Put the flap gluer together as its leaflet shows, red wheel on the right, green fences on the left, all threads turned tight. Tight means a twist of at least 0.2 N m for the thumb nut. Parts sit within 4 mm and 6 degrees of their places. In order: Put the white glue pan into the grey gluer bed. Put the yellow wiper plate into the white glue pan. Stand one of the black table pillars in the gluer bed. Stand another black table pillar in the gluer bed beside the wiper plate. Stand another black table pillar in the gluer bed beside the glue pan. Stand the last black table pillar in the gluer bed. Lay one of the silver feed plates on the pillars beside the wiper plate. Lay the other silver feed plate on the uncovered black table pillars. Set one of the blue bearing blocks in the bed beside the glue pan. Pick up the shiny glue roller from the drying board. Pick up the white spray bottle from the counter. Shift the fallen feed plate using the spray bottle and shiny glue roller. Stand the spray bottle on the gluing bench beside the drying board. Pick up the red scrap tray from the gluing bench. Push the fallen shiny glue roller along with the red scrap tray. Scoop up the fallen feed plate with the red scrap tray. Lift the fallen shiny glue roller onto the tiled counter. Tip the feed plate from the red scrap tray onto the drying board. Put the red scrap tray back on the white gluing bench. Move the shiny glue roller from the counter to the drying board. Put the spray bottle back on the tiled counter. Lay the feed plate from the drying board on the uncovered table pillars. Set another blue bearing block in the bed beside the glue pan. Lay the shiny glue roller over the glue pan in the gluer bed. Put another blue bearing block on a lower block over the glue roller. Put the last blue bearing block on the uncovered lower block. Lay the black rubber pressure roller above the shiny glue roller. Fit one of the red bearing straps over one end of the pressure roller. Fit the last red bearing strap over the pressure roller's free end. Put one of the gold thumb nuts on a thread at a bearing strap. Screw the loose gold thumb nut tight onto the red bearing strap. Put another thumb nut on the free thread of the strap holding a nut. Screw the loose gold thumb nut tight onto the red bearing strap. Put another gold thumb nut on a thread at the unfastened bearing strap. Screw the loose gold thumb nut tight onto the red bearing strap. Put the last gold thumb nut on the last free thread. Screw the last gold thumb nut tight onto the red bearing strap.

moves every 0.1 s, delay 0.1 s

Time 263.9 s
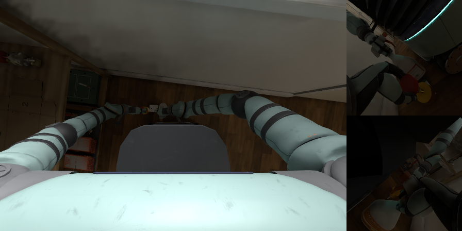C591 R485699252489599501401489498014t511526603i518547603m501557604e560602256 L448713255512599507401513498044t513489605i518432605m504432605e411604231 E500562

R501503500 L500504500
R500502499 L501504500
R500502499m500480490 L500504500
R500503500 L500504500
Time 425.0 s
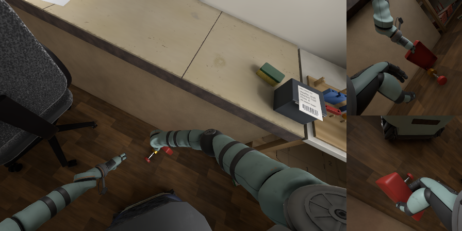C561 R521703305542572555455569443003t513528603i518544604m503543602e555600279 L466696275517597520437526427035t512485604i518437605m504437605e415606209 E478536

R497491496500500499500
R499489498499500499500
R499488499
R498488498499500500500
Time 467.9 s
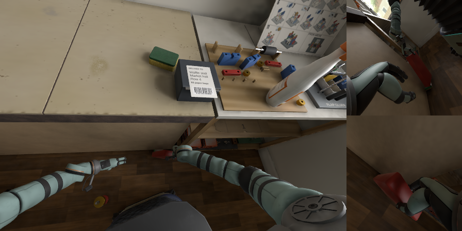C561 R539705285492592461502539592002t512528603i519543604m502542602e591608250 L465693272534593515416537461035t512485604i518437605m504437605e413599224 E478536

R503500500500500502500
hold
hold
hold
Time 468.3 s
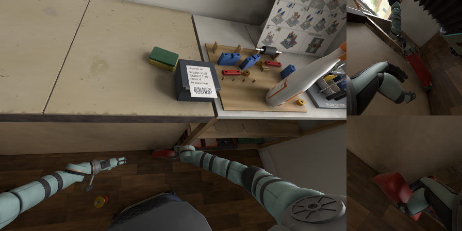C561 R540705286490592461500539592002t512528603i519543604m502542601e593608250 L465693272534593515416537461035t512485604i518437605m504437605e413599224 E478536

R499497498498498499500
R497493498496496497500
R495490498495495496500
R493490498495494495500
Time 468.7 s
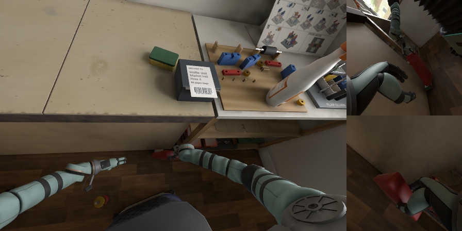C561 R539704285494590457498543590002t512528603i519543604m502542602e593607251 L465693272534593515416537461035t512485604i518437605m504437605e413599224 E478536

R490494499497494493500t504528487i498490496m503490495
R486498500499494491500
R484501500500494490500
R483503500500494490500
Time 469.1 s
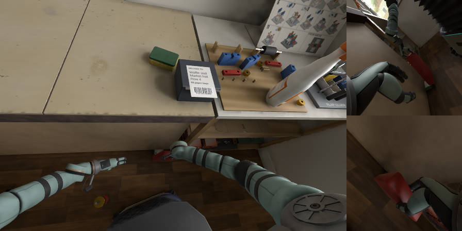C561 R535703284509588454495547588002t512528603i518544604m502542602e588608255 L465693272534593515416537461035t512485604i518437605m504437605e413599224 E478536

R483504500500494490500
R484504500501494491500
R486503500501495492500
R489503501501497494500
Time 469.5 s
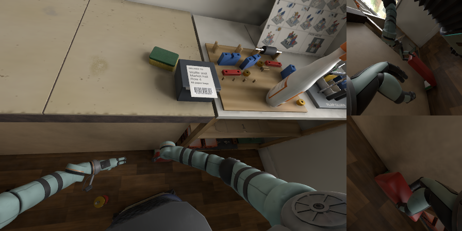C561 R528705284525586456494547588002t512528603i518544604m502542602e575611257 L465693272534593515416537461035t512485604i518437605m504437605e413599224 E478536

R492502502501498496500
R494502501501498497500
R497500501
hold
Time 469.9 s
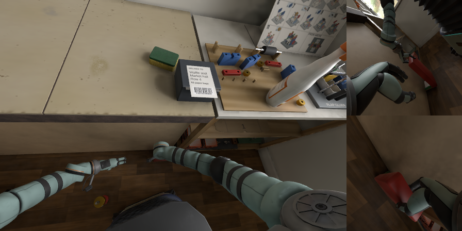C561 R525707285532585457494547588002t512528603i518544604m502542602e566612258 L465693272534593515416537461035t512485604i518437605m504437605e413599224 E478536

hold
Rt502529487m503490494
hold
hold
R500498500502500500500t503531484i499487494m502489493
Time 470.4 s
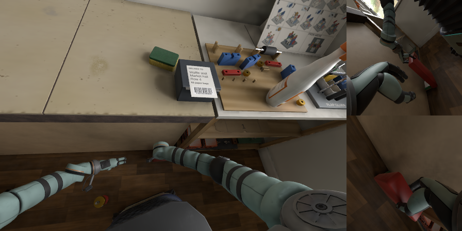C561 R525707285532585457494547588002t512528603i518544604m502542602e566612258 L465693272534593515416537461035t512485604i518437605m504437605e413599224 E478536

R500498500505499501500
R500498500506499501500t503532484
R500497500506499501500i502490497m501491495
R500497500506499501500
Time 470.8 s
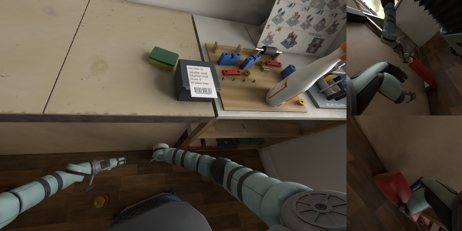C561 R525707286532587462493542590001t512528603i515542603m504541601e567612257 L465693272534593515416537461035t512485604i518437605m504437605e413599224 E478536

R500498500506499501500e502499501
R500498500i499485493m502490494
hold
R500496501502500501500
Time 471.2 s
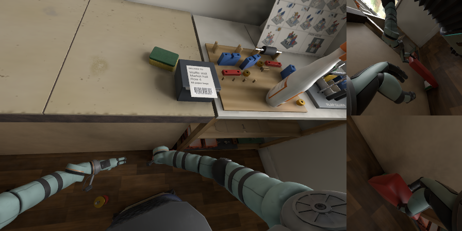C561 R525707286532589468492537593003t509527603i518545605m502541601e568612257 L465693272534593515416537461035t512485604i518437605m504437605e413599224 E478536

R500494500t506533483i499488495m501491495
R500494500
R500495501m501493496
R500494501
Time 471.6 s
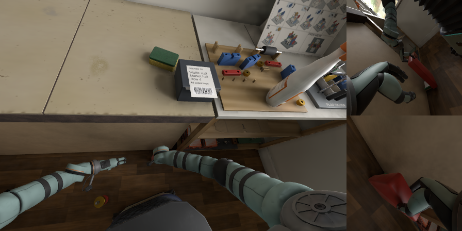C561 R525706286532589468492536593002t510527603i514544603m504540601e569612257 L465693272534593515416537461035t512485604i518437605m504437605e413599224 E478536

R501494500
R501494500502500500500
R500495500
R500496500
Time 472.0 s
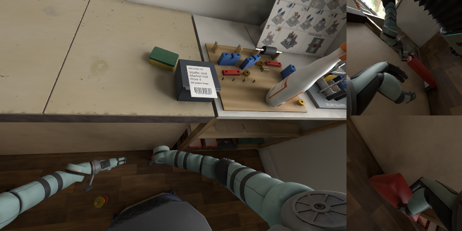C561 R525704286532589468492536593002t509527603i514544604m502540601e570612256 L465693272534593515416537461035t512485604i518437605m504437605e413599224 E478536

hold
hold
R499500500
R499502501501499499500
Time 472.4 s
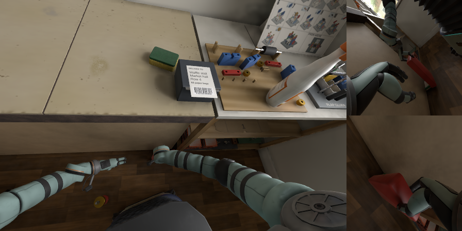C561 R525704286532589468492536593002t509527603i514544604m502540601e571612256 L465693272534593515416537461035t512485604i518437605m504437605e413599224 E478536

R499502501
R498502501501500499500
R498502501
R499502501501499500500
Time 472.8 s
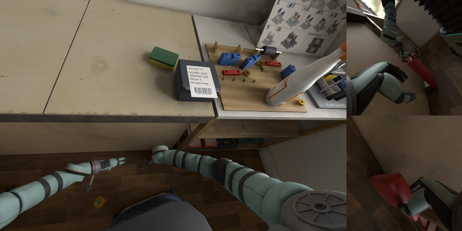C561 R525706286533588467492538592002t509527603i514544604m502540601e568612257 L465693272534593515416537461035t512485604i518437605m504437605e413599224 E478536

hold
hold
R500496500
R500495499501499500500t508533483
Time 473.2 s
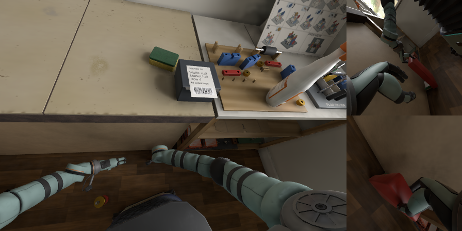C561 R525707286534588467492538592002t509527603i514544604m502540601e566612257 L465693272534593515416537461035t512485604i518437605m504437605e413599224 E478536

R500494499
R500494500502499500500
R500493501
R500493501502498500500m502494497
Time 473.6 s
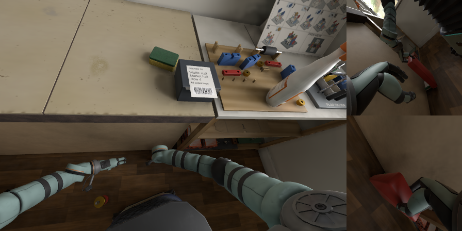C561 R525705286535588467491538592002t511527603i514544604m502540601e568612257 L465693272534593515416537461035t512485604i518437605m504437605e413599224 E478536

R500493501
R501493501502498501500
R501493501
R500494500501499500500
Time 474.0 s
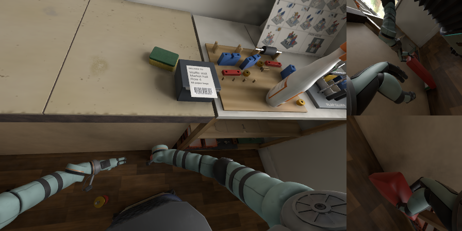C561 R525703286535588468489538592002t512527603i515544604m505541602e570612257 L465693272534593515416537461035t512485604i518437605m504437605e413599224 E478536

R500496500501499500500
Rt503533482i502490496m499492495
R500498499
hold
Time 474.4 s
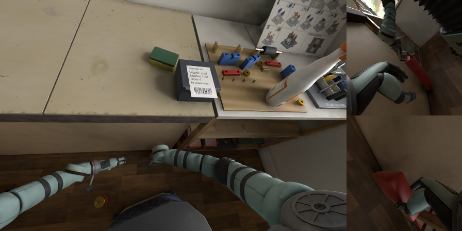C561 R525702287536588469487537592002t514528603i516542603m505542602e570612257 L465693272534593515416537461035t512485604i518437605m504437605e414599224 E478536

hold
R501495500i498491497m499490495
R501492500
R504493501
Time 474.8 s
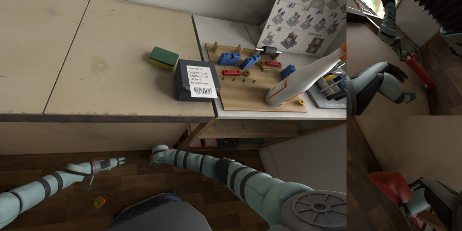C561 R525702286536588469487537592002t512528603i519543604m505543602e571612257 L465693272534593515416537461035t512485604i518437605m504437605e414599224 E478536

R507495503501501499500i498488495m501491496
R510497504501501498500
R512499504501501498500
R513500505501502498500
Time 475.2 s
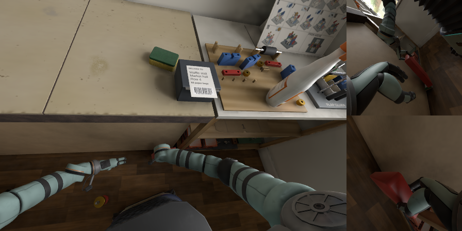C561 R528700288537588470489537592002t512528603i520543604m503543602e573611257 L465693272534593515416537461035t512485604i518437605m504437605e413599224 E478536

R513500505501502498500
R510499503501501498500
R507498502e500498505
R504498501e499498505
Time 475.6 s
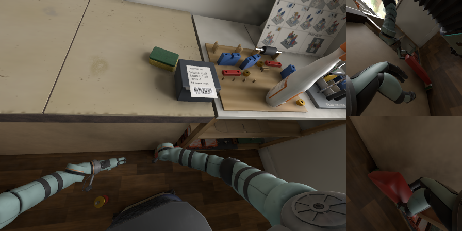C561 R533701290539587470492536593002t512528603i520543604m504543602e575611257 L465693272534593515416537461035t512485604i518437605m504437605e413599224 E478536

Re498500502
hold
Rt506532483m500490495
hold
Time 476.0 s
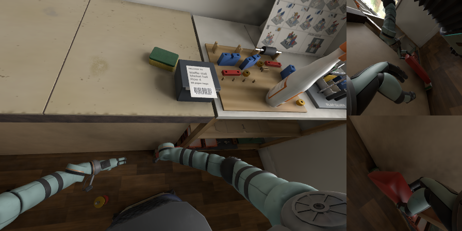C561 R534701290539587470492536593002t512528603i520543604m504543602e576611258 L465693272534593515416537461035t512485604i518437605m504437605e414599224 E478536

hold
R499501500502503499500m498489494
R499504501503506499500
R499505502503506499500
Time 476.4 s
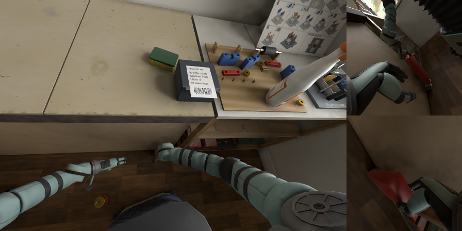C561 R534702290539587470495534594002t513528603i520543604m504543603e575611257 L465693272534593515416537461035t512485604i518437605m504437605e414599224 E478536

R498505502503506499500
R495503501502504499500
R494500501
R493498501500499500500
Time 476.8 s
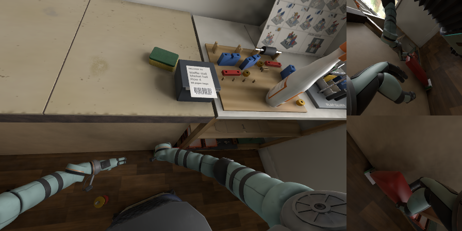C561 R532705291538587470503531595002t513528603i520543604m502542603e569612257 L465693272534593515416537461035t512485604i518437605m504437605e414599224 E478536

R492498501499498500500
R491498501499497500500
R490497500499496500500
R492497500499497500500i497487494m503490494
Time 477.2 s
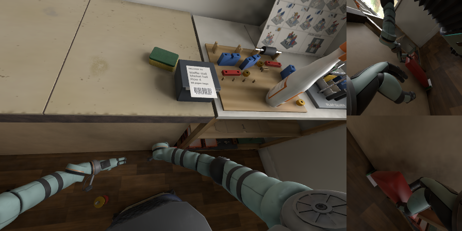C561 R529705292539587470499533594002t514528603i520543604m502542602e566612258 L465693272534593515416537461035t512485604i518437605m504437605e414599224 E478536

R494498500499497500500
R496498500
Ri503490496
hold
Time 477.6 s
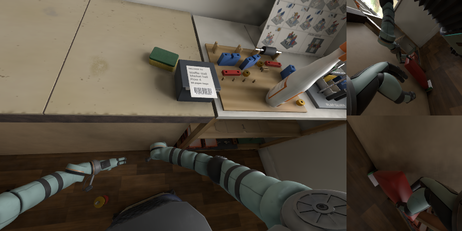C561 R526705292541586470496534594001t514528603i514543604m502541602e563612258 L465693272534593515416537461035t512485604i518437605m504437605e414599224 E478536

hold
R501499499500497501500t502532483i498489495
R502499498499494501500
R501499498498493501500
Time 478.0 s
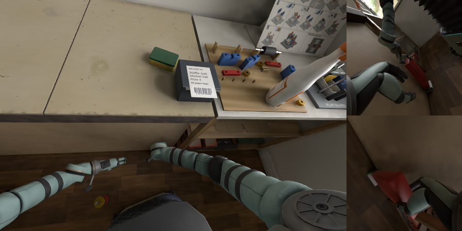C561 R527705291541586471493535594001t514529603i516543604m502541602e564611259 L465693272534593515416537461035t512485604i518437605m504437605e414599224 E478536

R499499498498492501500
R495499498498492501500i502490497
R492498498498493500500
R491498498498493500500
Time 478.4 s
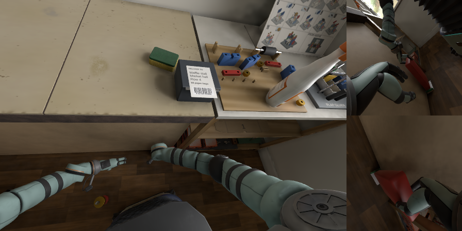C561 R525705291544586473482538591001t515529603i515544604m502541602e565611259 L465693272534593515416537461035t512485604i518437605m504437605e414599224 E478536

R491498499498492500500t501532483i502488495
R490497499498492500500
R490497499498492500500
R491498499498492500500
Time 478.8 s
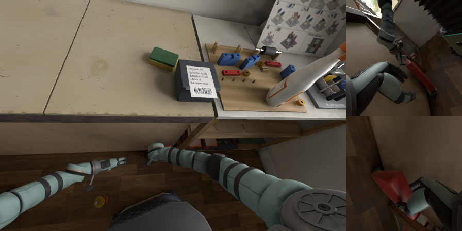C561 R521705290547585476472541587001t514528603i520543604m502542602e562611260 L465693272534593515416537461035t512485604i518437605m504437605e414599224 E478536

R492498499498492499500
R492497499498492499500e491498507
R491497498498492500500t501532483m502490494
R492498498498492500500
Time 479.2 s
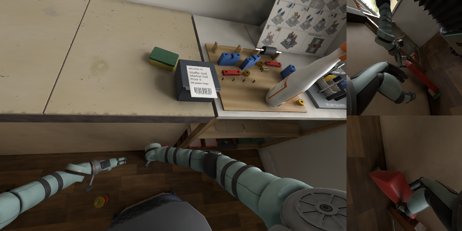C561 R518705290552583479462544581001t513528603i521543604m502542602e559610262 L465693272534593515416537461035t512485604i518437605m504437605e414599224 E478536

R492498498498492499500
R492497497499492499500
R491497496499493500500
R493498497498494500500
